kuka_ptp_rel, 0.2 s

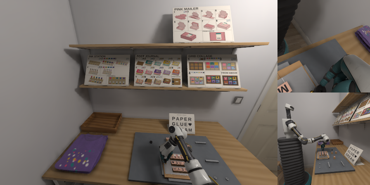R joints 27 26 77 63 -109 -89, 447 -321 74, -1 0 -100, -9 100 0, 9, tips 15 30 124, 15 63 125, 7 45 65, -10 41 58, -22 41 52. Torso joints 456. Base. Camera 82 -29 757, 90 -24 -37, -26 -96 0

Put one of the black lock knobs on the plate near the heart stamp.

PTP_REL {A1 -0.83, A2 0.34, A3 0.45, A4 0.30, A5 0.52, A6 -0.26}
GRIP(0.0)
